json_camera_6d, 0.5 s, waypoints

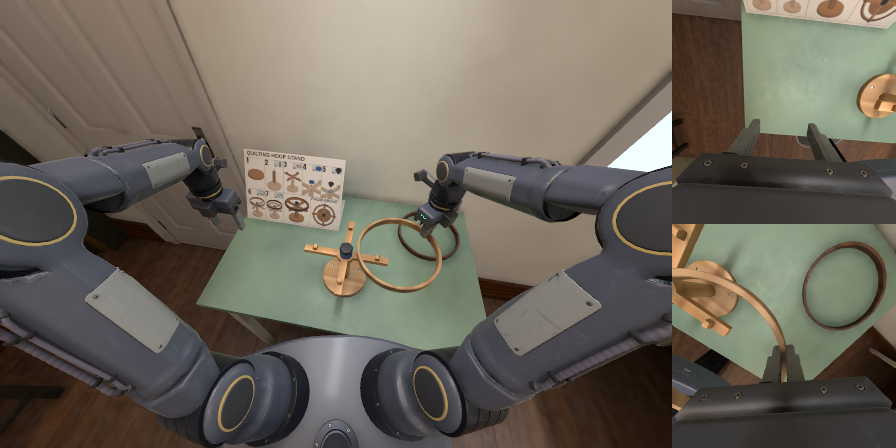R 260 24 644, 1 62 79, 84 -44 33, 7. L -306 -2 640, 0 62 78, 98 14 -11, 67. Base. Camera 763, 0 -62 -79
{"right": {"position": [0.260, 0.024, 0.644], "rotation": [-0.547, -0.656, 0.520, 0.837, -0.436, 0.330], "gripper": 0.007}, "left": {"position": [-0.306, -0.002, 0.640], "rotation": [0.179, -0.772, 0.610, 0.984, 0.139, -0.114], "gripper": 0.067}, "base": [0.000, 0.000, 0.000]}

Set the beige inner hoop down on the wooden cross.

{"right": {"position": [0.145, 0.013, 0.679], "rotation": [-0.556, -0.653, 0.513, 0.831, -0.435, 0.346], "gripper": 0.000}, "left": {"position": [-0.307, -0.002, 0.640], "rotation": [0.178, -0.772, 0.610, 0.984, 0.137, -0.114], "gripper": 0.067}, "base": [0.001, 0.000, -0.001]}
